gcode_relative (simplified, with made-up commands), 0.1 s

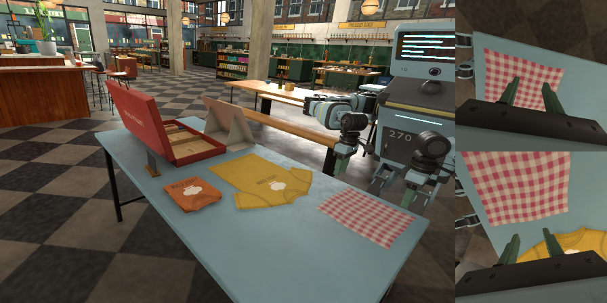R 543 -117 132, 4 0 -100, 100 0 4, 47. L 558 127 129, 3 0 -100, 100 0 3, 46. Base. Camera 1462 234 588, -59 -69 -41, -77 64 4

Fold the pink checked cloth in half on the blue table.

T1 G91 G1 X13.2 Y1.8 Z-10.0 A0.2 B0.4 C0.0 S47.0
T2 G91 G1 X10.9 Y-0.3 Z-10.6 A0.1 B0.7 C0.0 S46.1
